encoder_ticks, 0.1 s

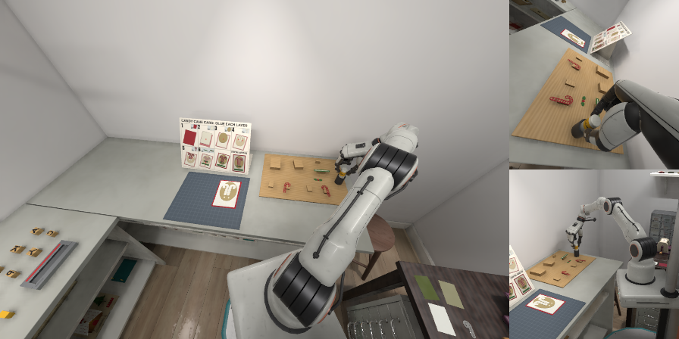R joints 61 54 56 2 104 -151, 476 -505 899, 0 0 -100, 64 77 0, 15, tips 21 42 176, 22 92 178, 10 64 89, -14 61 80, -31 60 72. Torso joints 498. Base. Camera 18 131 1566, 66 -20 -72, -29 -96 0
2739,2665,2681,2068,3228,334,15,21,42,176,22,92,178,10,64,89,-14,61,80,-31,60,72,498,0,0,2048

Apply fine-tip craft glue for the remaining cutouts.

2739,2665,2681,2068,3228,334,18,21,39,176,22,94,178,10,63,89,-15,61,80,-31,60,72,498,0,0,2048
